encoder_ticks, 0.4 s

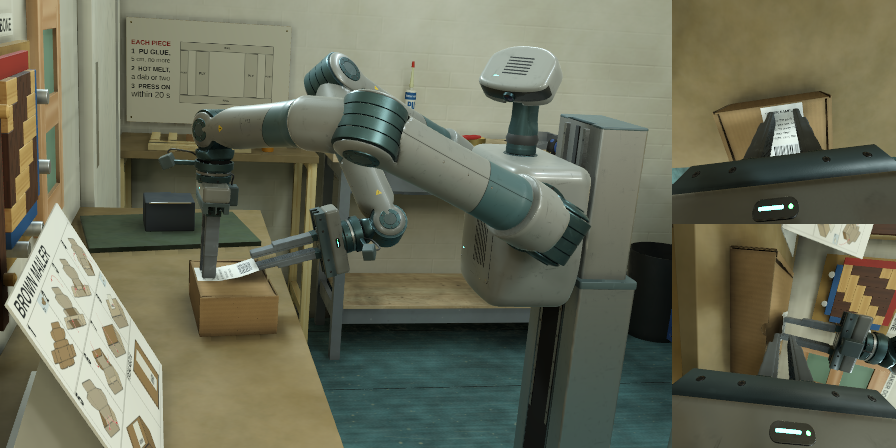R joints 123 -12 -123 125 39 -95 54, 587 112 98, 96 11 -25, 24 3 97, 14. L joints 119 21 -117 82 117 -78 59, 680 123 84, 4 0 -100, 11 -99 0, 34. Torso joints 559. Base. Camera 674 1583 551, -15 -96 -25, -99 14 6
3450,1913,644,3472,2491,972,2659,14,3400,2286,714,2978,3382,1156,2714,34,559,0,0,2048

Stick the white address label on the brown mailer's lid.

3480,1924,650,3554,2496,914,2703,14,3399,2285,715,2976,3384,1155,2713,34,558,0,0,2048
